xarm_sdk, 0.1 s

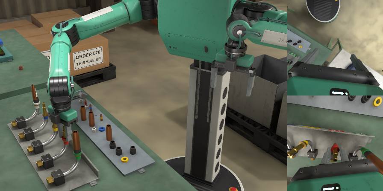R 685 -250 103, 1 0 -100, 13 99 0, 28. L 426 282 331, 0 0 -100, 0 100 0, 110. Base. Camera 1501 606 884, -75 -47 -47, -52 85 -1
right.set_servo_cartesian([685.1, -250.0, 102.6, -179.8, 0.6, 172.5])
right.set_gripper_position(217)
left.set_servo_cartesian([425.8, 282.0, 330.8, 180.0, -0.1, -179.9])
left.set_gripper_position(850)
base.move(0.0, 0.0, 0.0)

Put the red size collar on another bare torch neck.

right.set_servo_cartesian([684.4, -250.3, 101.9, -179.7, 0.4, 172.5])
right.set_gripper_position(306)
left.set_servo_cartesian([425.9, 281.9, 330.8, 179.9, -0.1, -179.9])
base.move(0.0, 0.1, 0.0)
